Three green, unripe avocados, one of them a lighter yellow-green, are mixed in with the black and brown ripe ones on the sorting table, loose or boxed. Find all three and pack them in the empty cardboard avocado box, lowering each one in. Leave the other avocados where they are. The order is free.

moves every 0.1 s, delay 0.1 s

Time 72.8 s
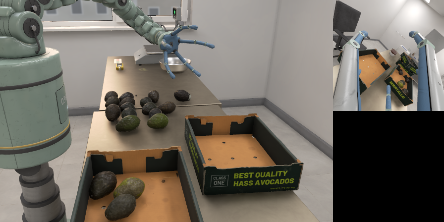C523 R521554513549515414414524455182t500400692i595469692m559581692r441581692l405469692e448508564

hold
R496502500501500500500t500506500i494502500m497495500r503495500l506502500
R489505501503500500500t500512500i489504500m493491500r507491500l511504500
R479509502508501500500t500511500i489504500m493491500r507491500l511504500
R469513502512501501500t500508500i490503500m494491500r506491500l510503500
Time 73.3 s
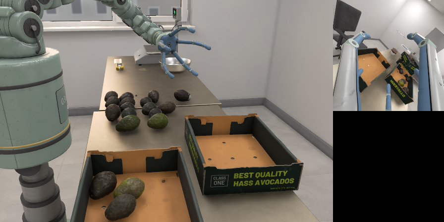C523 R517557514549520415414526456165t500411692i584473692m552572692r448572692l416473692e446505564

R464515501515502501500t500506500i490503500m494491500r506491500l510503500
R464515502518503501500t500505500i490503500m494491500r506491500l510503500
R467515503519504502500t500506500i490503500m494491500r506491500l510503500
R468514501519504503500t500507500i490503500m494491500r506491500l510503500
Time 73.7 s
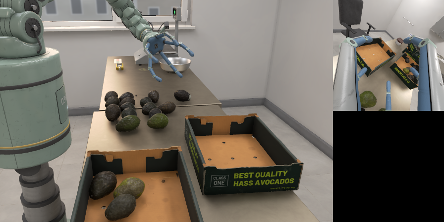C523 R504563515548537420413534464145t500418692i573476692m545562692r455562692l427476692e441494561

R471512501519504503500t500508500i490503500m494491500r506491500l510503500
R472512501519505502500t500508500i489503500m493491500r507491500l511503500
R473512500519506503500t500509500i496501500m498497500r503497500l504501500e503473469
R473512501519506503500t500509500i496501500m497496500r503496500l504501500e505476465
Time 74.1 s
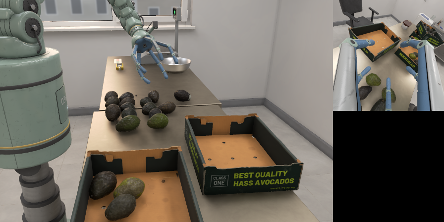C523 R491570516542558430411539478120t500428692i561480692m537551692r463551692l439480692e440481552

R473511500518506504500t500509500i498501500r501498500l502501500e505477465
R474511501518506504500t500500499i494502500m496495500r504495500l506502500e505479466
R474513500518506504500t500504500i487504499m492489499r508489499l513504499
R473513499518507504500i500500499m500501500r500501500l500500499
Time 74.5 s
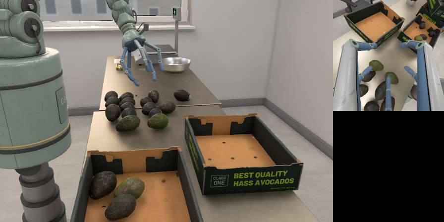C523 R479576517535576445408539496108t500435691i556482692m534547692r466547692l444482692e441472539

R472515499517507505500t500504500i504499500l496499500
R471517499517507506500
R470521499517507506500
R469524499517508506500e504500474
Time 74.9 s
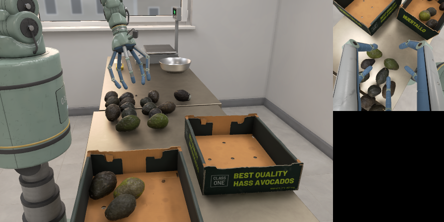C523 R466584518525589463406532513108t500440691i557481691m535549692r465549692l443481691e442467526

R473525498514507505500e504505483
R481524497510505504500
R488519497505502503500
R496512498502501502500
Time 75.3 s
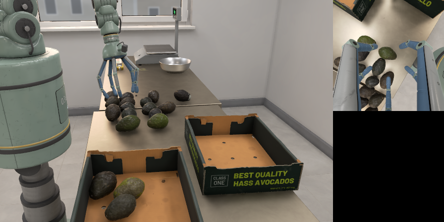C523 R456594518518596477406524526108t500440691i557481692m535549692r464549692l443481692e443468520

R499506498
hold
hold
R500501500
R501506498501500499500
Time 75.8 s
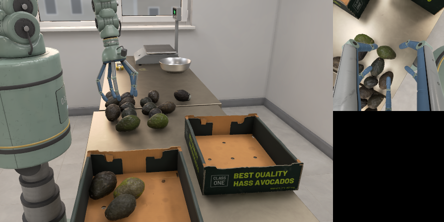C523 R455596518517596478406522527108t500440691i557481692m535549692r464549692l443481692e443470521

R503513497501500498500e496508515
R504522494501500496500e495518522
R504529491502500494500e497527521
R503533491502500494500e510536505
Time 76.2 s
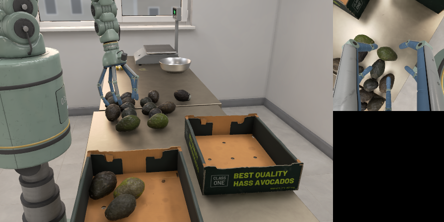C523 R457602517520596479407525527108t500440691i557481692m535549692r464549692l443481692e442474527

R504536493503500494500
R508533496503500495500
R506527497502500497500
R505521498
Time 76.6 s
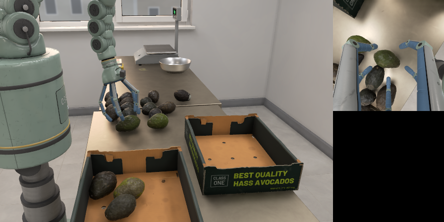C523 R459616513527595482409531528108t500440691i557481692m535549692r464549692l443481692e450490524

R504518498
R504513499
R503507500
R501503499
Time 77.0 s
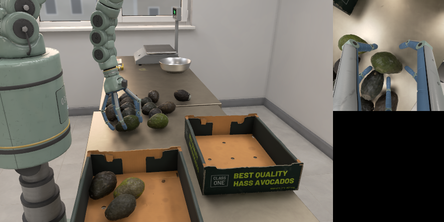C523 R461624513528594482409532528108t500440691i557481692m535549692r464549692l443481692e454500523

R500501499
hold
hold
R500501500t500505500i496501500m498497500r502497500l504501500
Ri495502500m497496500r503496500l505502500
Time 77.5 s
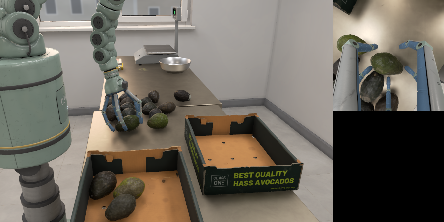C523 R461625512528594483409532528108t500440691i557481692m535549692r464549692l443481692e454500522

R501501499t500505500
R501501499t500505500i495502500m497496500r503496500l505502500
R501502499t500505500i495502500m497496500r503496500l505502500
Rt500505500i495502500m497496500r503496500l505502500
